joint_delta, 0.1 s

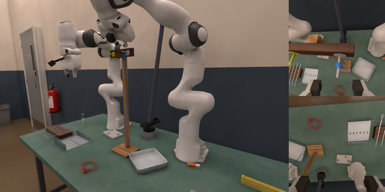R joints 30 -16 -4 114 -1 82 27, 483 -156 482, 0 0 -100, 0 -100 0, 80. L joints -5 -14 20 91 42 133 39, 330 114 638, -64 -28 -72, -16 96 -22, 45. Camera 861 780 515, -71 -68 -17, -69 72 -2

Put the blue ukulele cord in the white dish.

L500500500500500500500491
